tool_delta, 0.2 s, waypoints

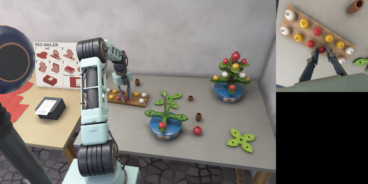R -157 848 966, 0 100 1, 88 -1 47, 27. Base. Camera 890, -6 64 76, 99 10 0

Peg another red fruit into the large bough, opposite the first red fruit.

R500500488500500500493 B500500500
